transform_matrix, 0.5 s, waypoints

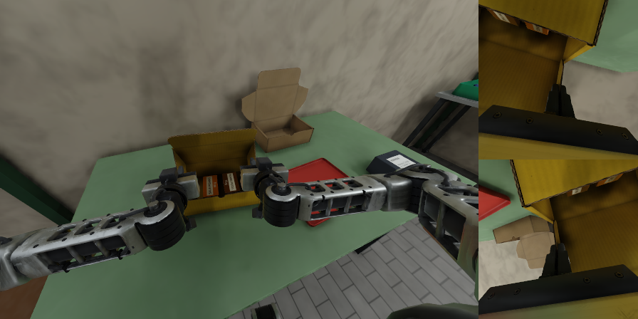R 466 -138 927, 94 -6 -33, 7 100 4, 2. L 471 85 929, 94 2 -33, -4 100 -4, 2. Base. Head -12 41. Camera 122 -17 1253, 74 -16 -66, -21 -98 0
right matrix: -0.326 0.074 0.942 0.466 0.058 0.997 -0.058 -0.138 -0.943 0.035 -0.330 0.927; gripper: 0.002
left matrix: -0.328 -0.040 0.944 0.471 -0.051 0.998 0.024 0.085 -0.943 -0.040 -0.329 0.929; gripper: 0.002
base: 0.000 0.000 0.000
head: -0.208 0.720

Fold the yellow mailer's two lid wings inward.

right matrix: -0.072 0.030 0.997 0.451 0.007 1.000 -0.029 -0.141 -0.997 0.005 -0.073 0.898; gripper: 0.000
left matrix: -0.074 0.003 0.997 0.456 -0.009 1.000 -0.004 0.090 -0.997 -0.010 -0.074 0.899; gripper: 0.000
head: -0.211 0.720
